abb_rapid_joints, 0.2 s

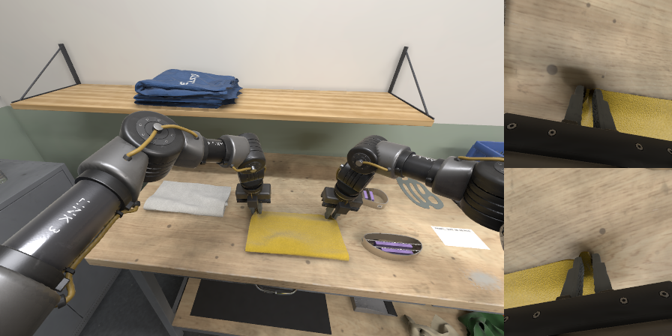R joints 92 24 -102 71 -69 0 -40, 659 -218 170, 18 8 -98, -3 -100 -9, 15. L joints 100 -2 -125 64 -53 17 -20, 657 44 171, 17 -9 -98, -2 -100 9, 15. Torso joints 745. Base. Head 6 34. Camera 137 9 712, 82 8 -57, 10 -100 0
T_ROB_R: MoveAbsJ [91.8,23.9,-102.0,71.3,-69.4,0.5,-39.8], vmax, fine, tool0;
T_ROB_R: g_MoveTo 14.9;
T_ROB_L: MoveAbsJ [100.2,-1.5,-125.2,63.7,-52.7,17.0,-19.6], vmax, fine, tool0;
T_ROB_L: g_MoveTo 14.9;
Set_torso [744.8];
Set_base [0.0,0.0,0.0];
Set_head [5.6,34.5];

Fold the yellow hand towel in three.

T_ROB_R: MoveAbsJ [91.5,23.3,-102.1,70.3,-69.3,0.9,-40.0], vmax, fine, tool0;
T_ROB_R: g_MoveTo 11.4;
T_ROB_L: MoveAbsJ [99.8,-2.3,-125.4,62.7,-52.8,17.2,-19.7], vmax, fine, tool0;
T_ROB_L: g_MoveTo 11.3;
Set_base [-0.1,0.0,0.0];
